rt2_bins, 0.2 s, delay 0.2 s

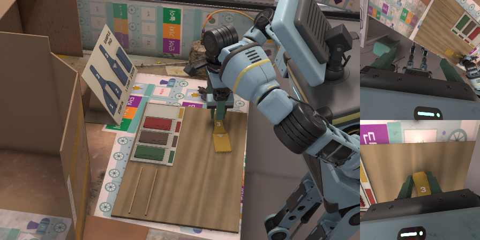R 268 -473 804, -2 -18 -98, -100 10 0, 37. L 433 68 1326, 0 0 -100, 0 -100 0, 110. Base. Camera 735 1190 2251, -13 -75 -65, -99 16 3

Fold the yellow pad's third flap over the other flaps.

0 128 133 137 98 131 130 181 128 128 128 128 128 128 0 128 128 128
